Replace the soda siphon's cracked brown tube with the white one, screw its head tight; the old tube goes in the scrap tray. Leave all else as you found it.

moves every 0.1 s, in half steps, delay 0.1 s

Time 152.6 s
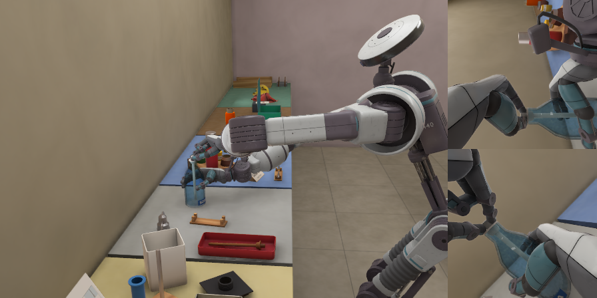C518 R458688697434524429427498568074t526511653i532605654m507607655e607643767 L462652699414550490526526407002t517458653i525429656m509444579e517592571

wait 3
Lt502490497i502511496
L496504500t500499500i500500501
L496506500t500501500i500499500
hold
L496508500t501501500i500500499
Lt500501500i499499500
L496508502t501505500i499495499m500500501
L498508502t503510500i498489499m500499504
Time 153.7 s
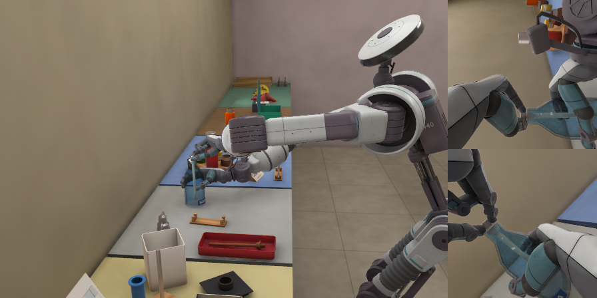C518 R458688697434524429426498568074t526511653i532605654m507607655e607643767 L462653699414550490526526407004t517459652i524427655m509444579e517593571

L506502502498500498500t505516501i498485499m500502508
L520492503494500498500t506521501i498487500m500502510
L536476505488498497500t507522500i499490500m500501506e499468514
L540466501488494495500t502512500i499491500m499499504e499460516
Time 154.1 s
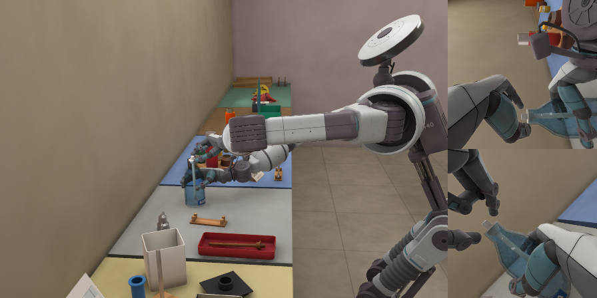C518 R458688697434524429426498568074t526511653i532605654m507607655e608643767 L466651699415551488526522406031t522480653i522411654m509446589e517590572

L510466469499482488500t499503500i499493500m499500503e505468488
L471486428512470479500t498496501m500500504e511490455
L437488399522462475500m500500502e519498429
L425498392526462474500m500500502e521504429
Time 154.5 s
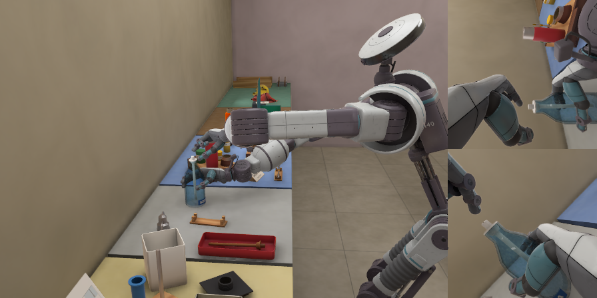C518 R458688698434524429427498568074t526511653i532605654m507607655e608643767 L464646688424561477544523413037t522482653i521404654m509445592e519587566

L421504394528460474500m500500501e523508433
L425518398528456472500e520514445
L428522407530454472500e517512457
L436542413530454470500e515518465
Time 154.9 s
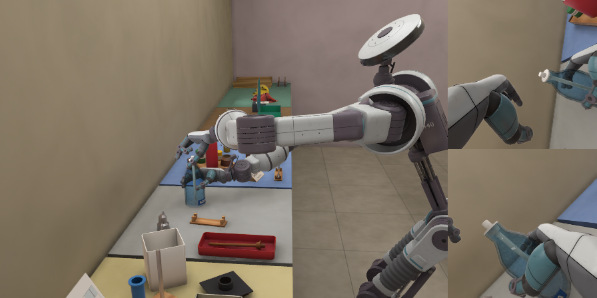C518 R458688698434524429427498568074t526511653i532605654m507607655e608643767 L450649666445579472572527436036t521481653i521404654m509445593e523588554

L439550424530456472500e510520477
L445556430532454472500e507520484
L450570436530454472500e505524488
L452568440530454472500e505524490
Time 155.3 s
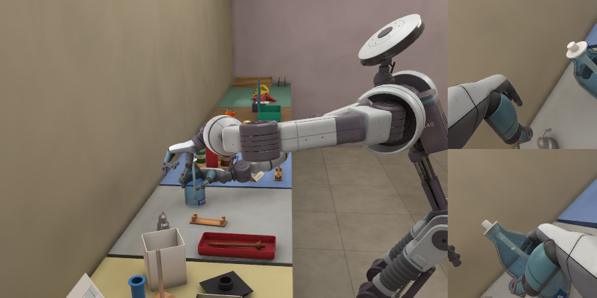C518 R458688698434524429426498568074t526511653i532605654m507607655e608643767 L441660652471593478592522468036t521481653i521404654m509445593e525593550

L454574441530456472500e502526494
L456572441530456474500e502524496
L461564449526462478500
L469552460521470481500
